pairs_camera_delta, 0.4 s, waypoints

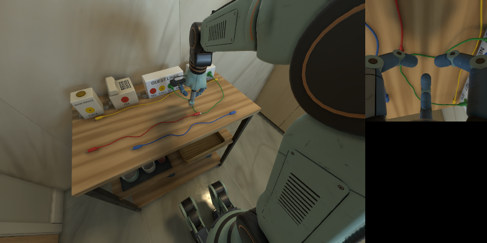R 34 -104 582, -11 51 85, 5 -85 52, 30, tips 0 -23 133, 20 11 133, -20 12 132. Base. Camera 460, 0 -63 -78

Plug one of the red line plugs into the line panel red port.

position x=+24 y=+32 z=-9 rotation rx=-6.7 ry=-8.3 rz=-22.5 grip=-1 thumb thumb_x=+0 thumb_y=-1 thumb_z=+0 index index_x=+0 index_y=+0 index_z=+0 middle middle_x=+0 middle_y=+0 middle_z=+0
